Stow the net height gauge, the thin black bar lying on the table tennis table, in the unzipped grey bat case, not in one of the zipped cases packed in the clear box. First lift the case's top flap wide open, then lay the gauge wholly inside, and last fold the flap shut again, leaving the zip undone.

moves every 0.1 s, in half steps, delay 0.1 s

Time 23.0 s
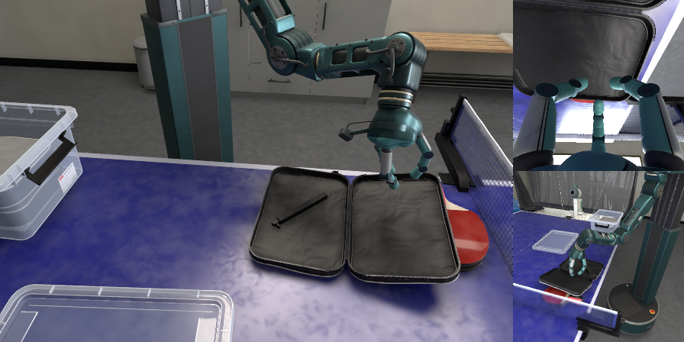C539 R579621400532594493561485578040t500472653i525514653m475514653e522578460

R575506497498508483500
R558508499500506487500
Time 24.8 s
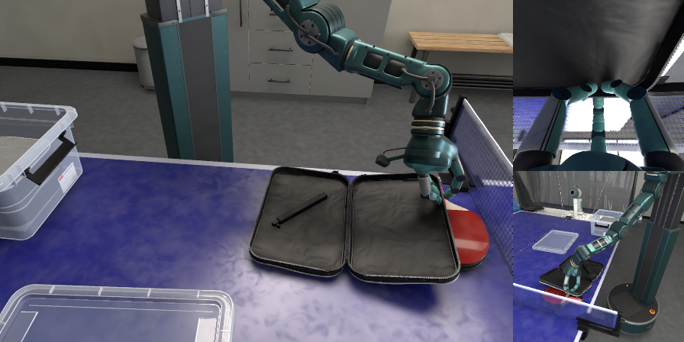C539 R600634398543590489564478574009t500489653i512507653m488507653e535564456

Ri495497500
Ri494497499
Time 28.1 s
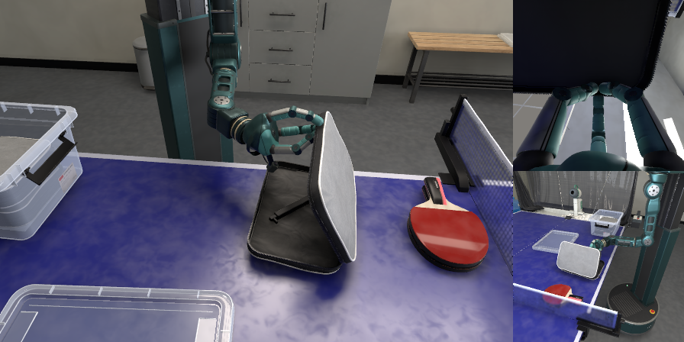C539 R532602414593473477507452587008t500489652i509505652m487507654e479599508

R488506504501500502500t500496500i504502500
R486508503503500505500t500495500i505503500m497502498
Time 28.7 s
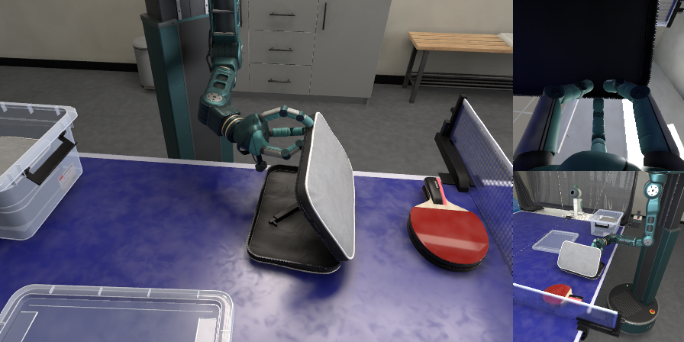C539 R528605416596482477511451586024t500480653i517510653m481511652e480599509

R488508502506500524500t500496500
R487510505506500524500t500494500i505503500m495503500
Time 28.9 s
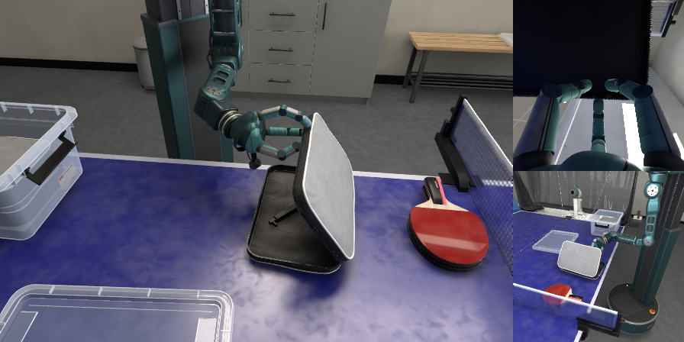C539 R526606416597492477516450585029t500478653i519511652m479512652e480599510

R485514506507500526500m496502500
R482518505509500529500t500495500i505503500m495503500
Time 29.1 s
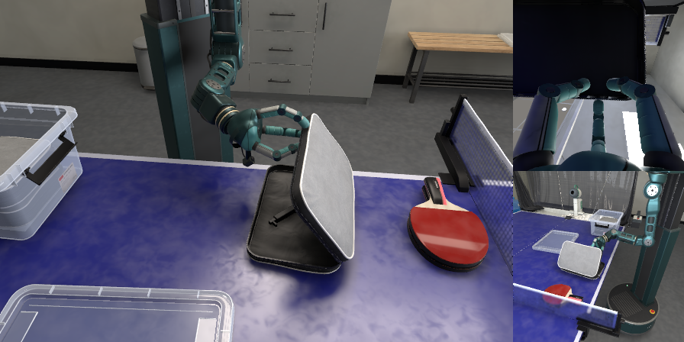C539 R525608416597501477521450584036t500475653i521512653m476514652e481599510

R481520503509500529500t500496500m496502500
R483522502506500528500t500495500i505503500m495503500
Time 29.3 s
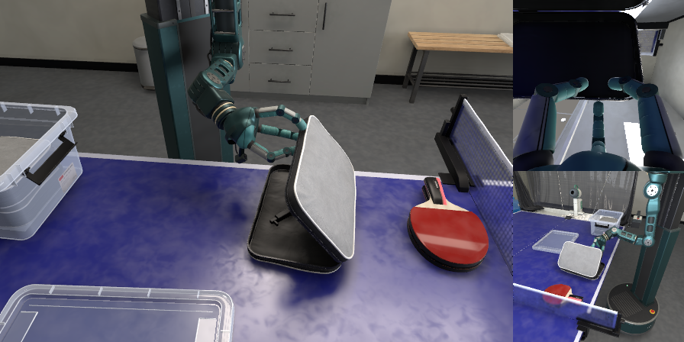C539 R523610417596513477527450583042t500472653i524514653m472516652e481599510

R484528504507500530500t500496500
R482532505509500529500t500495500i505503500m497502500
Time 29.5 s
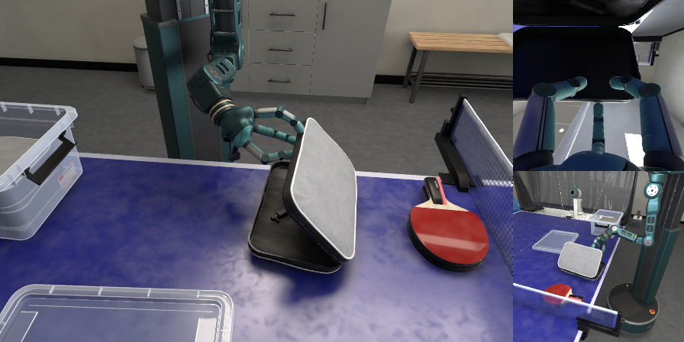C539 R520613417594524477532452582049t500469653i526515653m468518652e481599510

R482536505509498529500t500495500i504503500m498501500
R482542505507498530500t500495500i505503500m496502500
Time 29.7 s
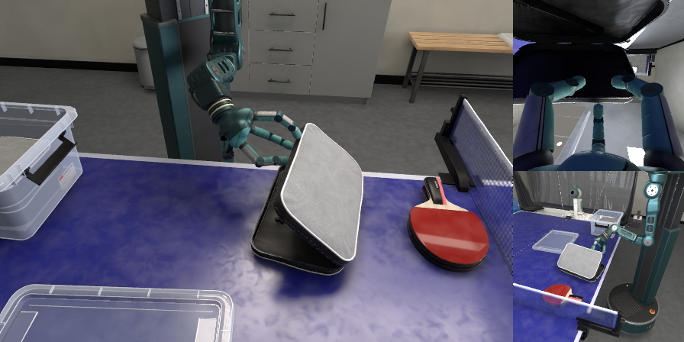C539 R518617418591535478537453580053t500467653i529517653m467519652e481599510

R481546503506500528500t500496500m498501500
R482548505506500524500t500496500i504502500
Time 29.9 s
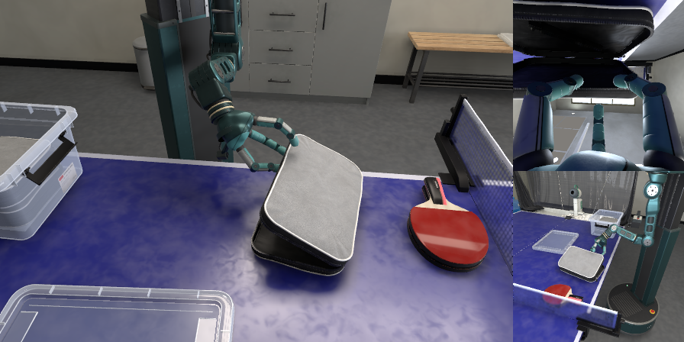C539 R516623418587545479542456579059t500463653i531518653m466520652e481599509

R486548503506500520500t500496500i504502500m499501500
R490544503504500516500t500496500
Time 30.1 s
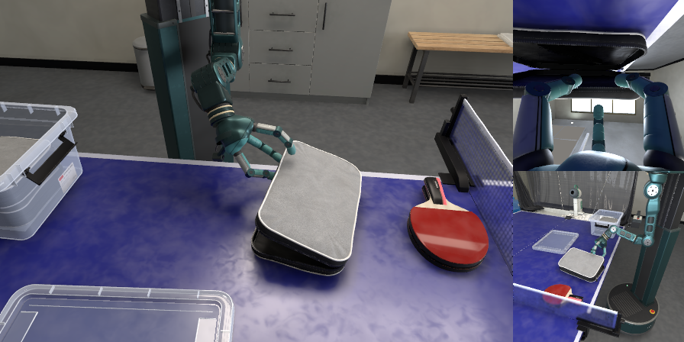C539 R514628419583553481546458578062t500461653i533519653m465520652e480599509

R494532501501500511500
R496516502
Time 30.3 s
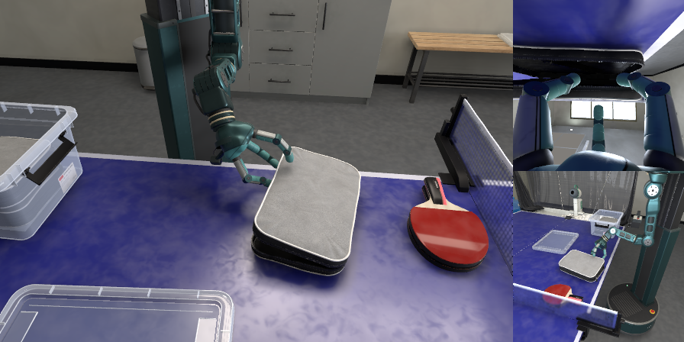C539 R513633419580558481548459578066t500459653i535520653m465520652e480599509

R498504501501500502500
hold
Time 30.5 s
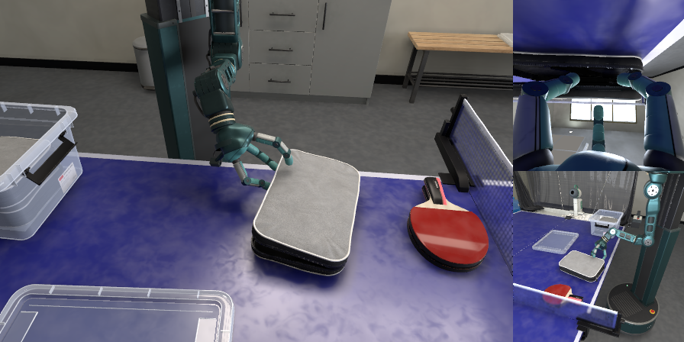C539 R513634419579558481548460578067t500458653i536521653m464521652e480599509

hold
R506502503500506500500
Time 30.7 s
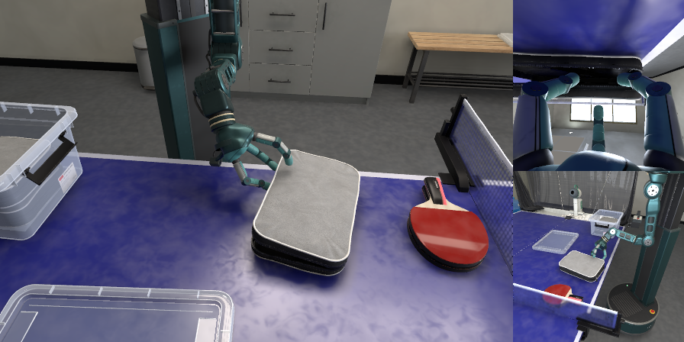C539 R513634419579559482548460578067t500458653i536521653m464521652e480599509

R512506510500510500500t500501500
R513508511500510500500
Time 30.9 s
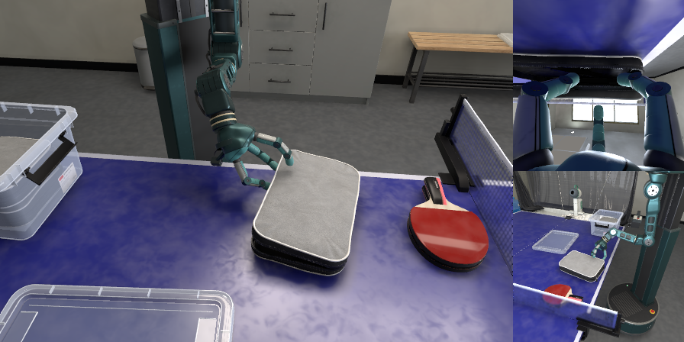C539 R513635420578559479551460576067t500458653i536521653m464521652e480599510

R510508511500508500500
R500508509500506500500
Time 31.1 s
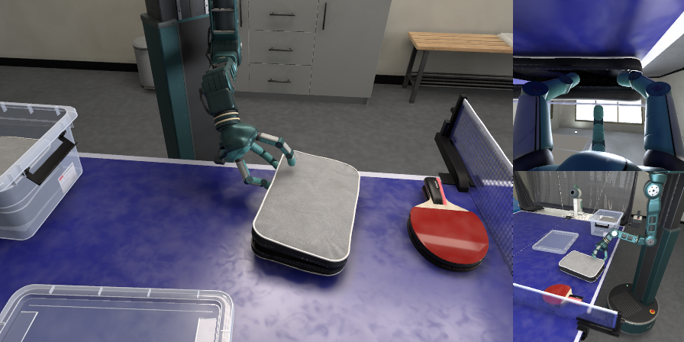C539 R515635421577559477553460574066t500458653i536521653m464521652e479598513

R491506505
R490506503
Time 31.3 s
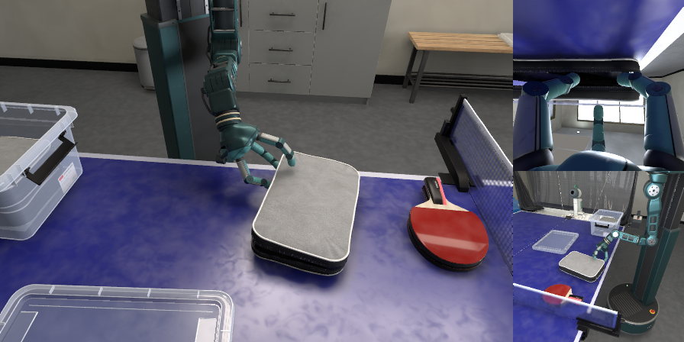C539 R514636422577559475555460573066t500459653i536521653m464521652e479598515

R493506504
R495506503
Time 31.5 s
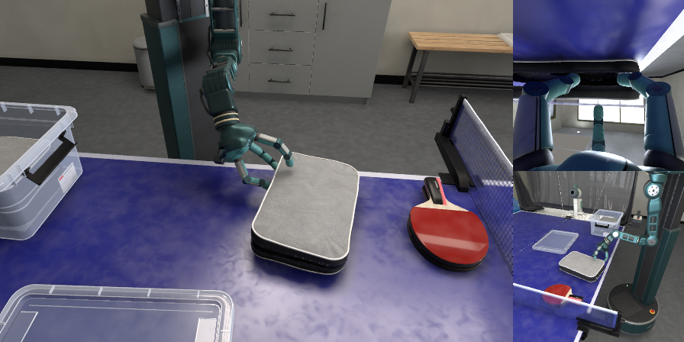C539 R513637422577559475555460573066t500459653i536521653m464521652e479598515

R496506502
R496508500
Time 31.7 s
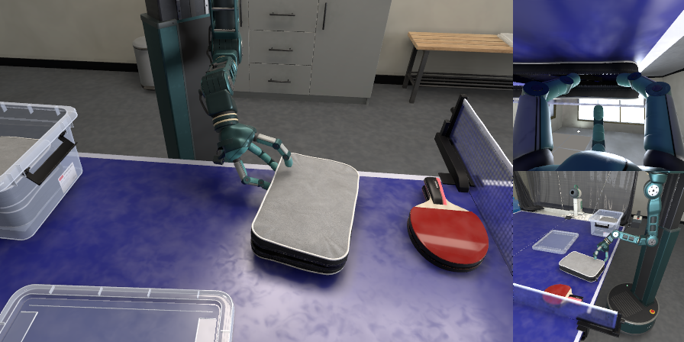C539 R513637422577559475555459573065t500459653i535520652m464521652e480598515

R497506499i502501500
R498504501t500499500
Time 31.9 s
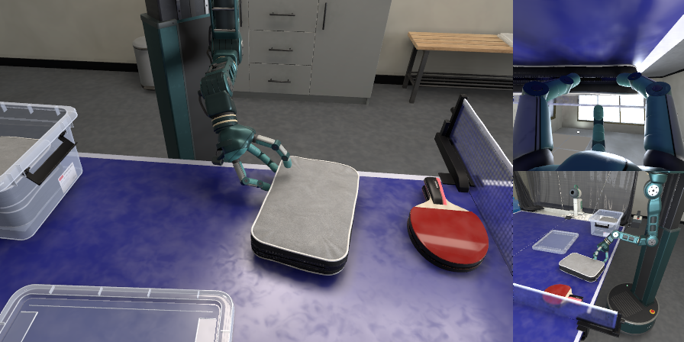C539 R512638422577559475555460573066t500459653i535520652m464521652e480598515

R496502502t500498500i502501500m499501500
R487496505
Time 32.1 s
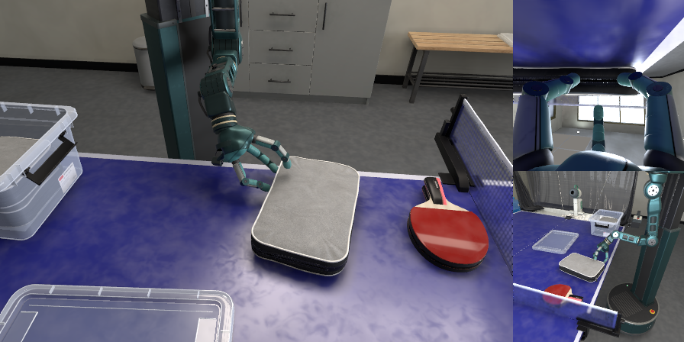C539 R512639422577559475555460573067t500459653i536521652m464521652e480598516

R475486509t500497500i502501500m497502500
R470474511t500497500i502501500
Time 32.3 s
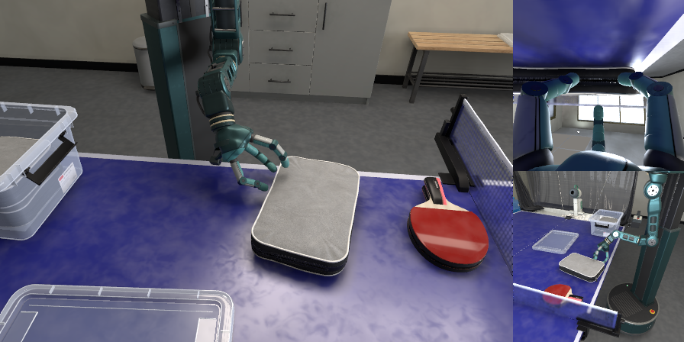C539 R510638423577559475555459573069t500457653i537521652m464521652e480598516

R472462510502500504500i502501500
R477450508504500512500t500496500i503502500m496502500
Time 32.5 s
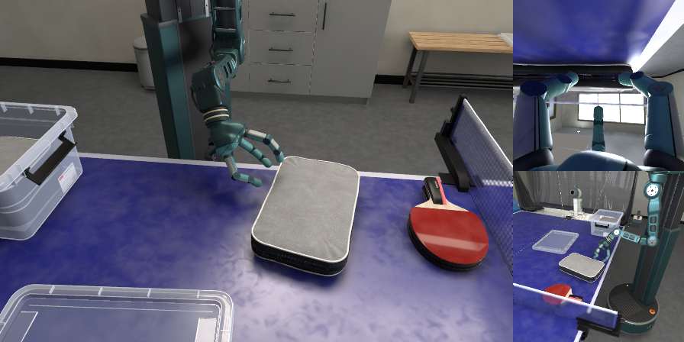C539 R507635424577559475555460573072t500455652i538522652m462522652e482598517

R482444505505498518500t500498500m497501500
R490446503506498520500t500496500i504502500m496502500
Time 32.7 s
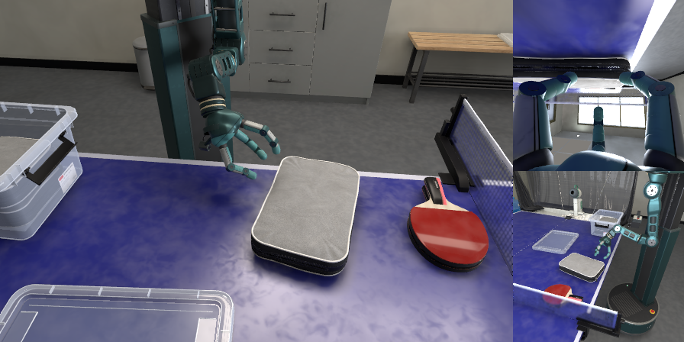C539 R504629425573564476557462573075t500454652i540523652m460523652e482598516

R496452500508500519500
R499470498
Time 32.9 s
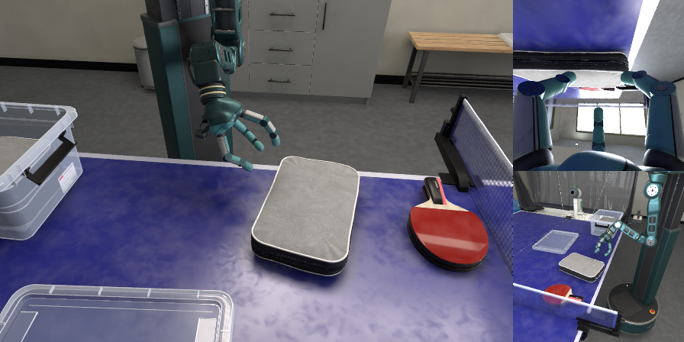C539 R503623425568570478560465572079t500452652i541524652m459524652e481598514

hold
hold
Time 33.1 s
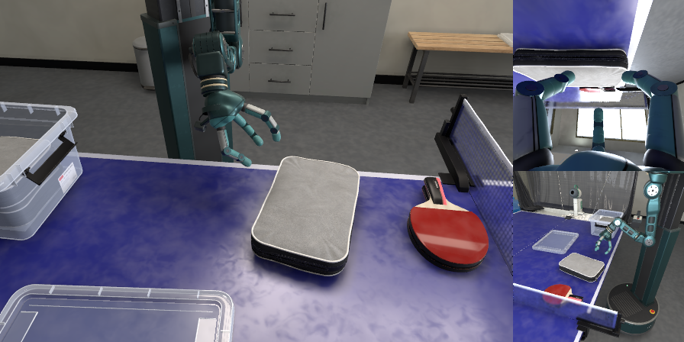C539 R503621425566572478561465571082t500451652i542524652m458524652e480599511

hold
hold
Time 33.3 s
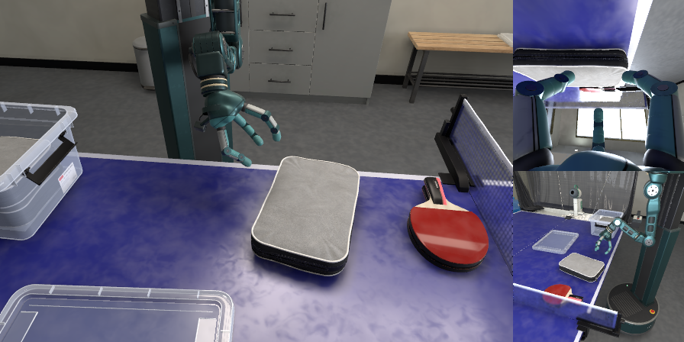C539 R503621425566572479561465571082t500451652i542525652m458525652e480599511

hold
hold
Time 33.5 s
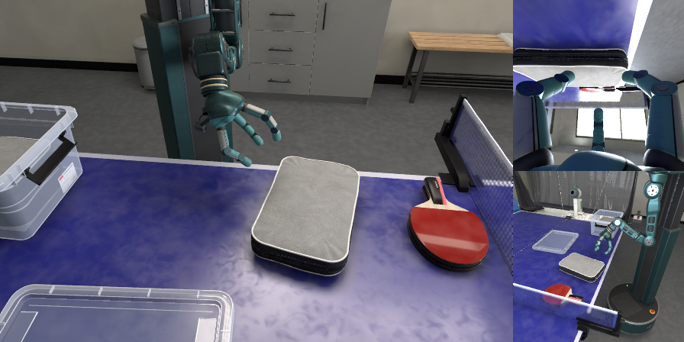C539 R503621425566572479561465571082t500451652i542525652m458525652e480599511

hold
hold
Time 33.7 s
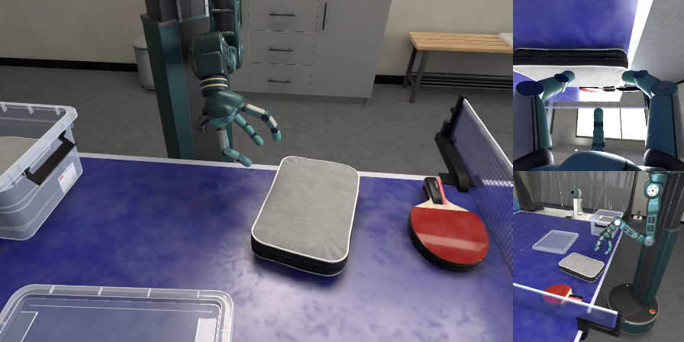C539 R503621425566572479561465571082t500451652i542525652m458525652e480599511

hold
hold
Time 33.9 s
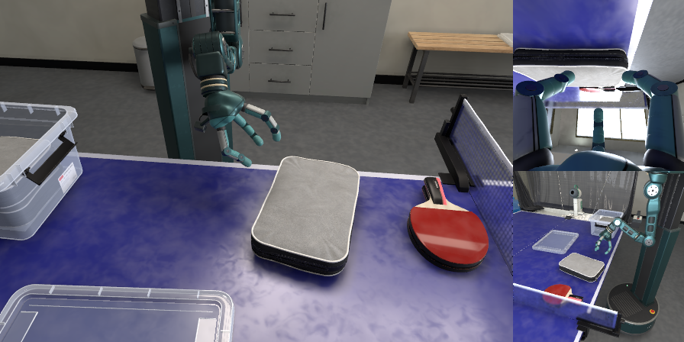C539 R503621425566572479561465571082t500451652i542525652m458525652e480599511

done
